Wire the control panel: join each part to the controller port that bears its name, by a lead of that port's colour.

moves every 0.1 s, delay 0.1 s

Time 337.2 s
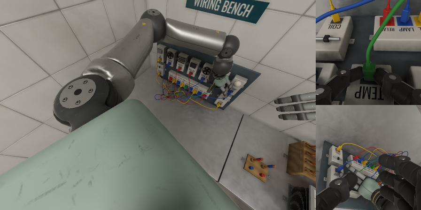C558 R597568289475589538404482479027t500477645i523521646m500521646r477521646e616506184 L589624362537587532430503572008t500515643i523423645m500489646r477422645e493544359

hold
Lt500483492m500528485
Lt500501500m500501500
L501500500m500500501
Lm500499500
L500499499t500500499
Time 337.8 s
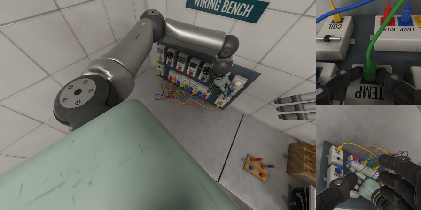C558 R597568288475589538404482479027t500477645i523521646m500521646r477521646e616506184 L588624362537587532430504572013t500517643i523423645m500487647r477422645e493544359

L498497498t500499500m500501499
L496492496t500502500m500498499
L493487492t500506501i500491495m500492500r500492495
L486482484t500508501i500486492m500491499r500486492
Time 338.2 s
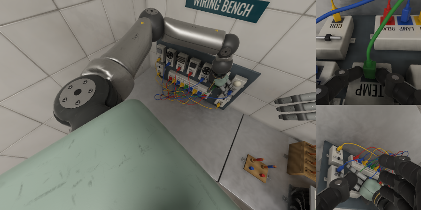C558 R597568288475589538404482479027t500477645i523521646m500521646r477521646e615506183 L587621360537587532430504572016t500519644i523422645m500485646r477421645e491542359

L481478475500498500500t500506501i500483490m500493500r500481488e497484499
L485466470500492500500t500503501i500487491m500497500r500484490e511463490
L493455468500486501500t500500501i500489492r500489492e524442478
L500448468500482501500i500492494r500493494e531430465
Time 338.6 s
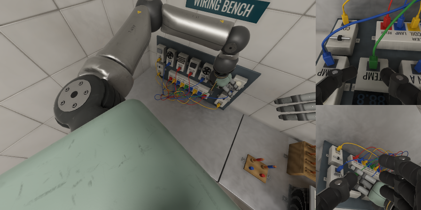C558 R597568288475589538404482479027t500477645i523521646m500521646r477521646e616506183 L582607348534587536423504564028t500525645i523405634m500478646r477401632e495527354

L504446470500480502500e531429454
L505444472500480502500t500499500i500496497r500496496e526432445
L504445473500480501500r500496496e520438439
L502452477500482501500r500496496e514452443
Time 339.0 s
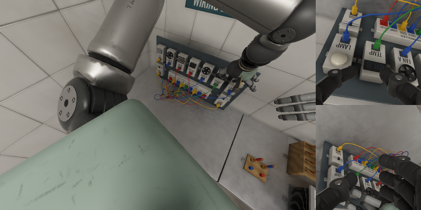C558 R597568288475589538404482479027t500477645i523521646m500521646r477521646e615506184 L583583337521587545407502538028t500524645i523398630m500478646r477401633e504497333

L501460481500485501500e511465451
L501470486500488500500e508476462
L501479491500492500500e505484471
L500490496499496500500e503493484
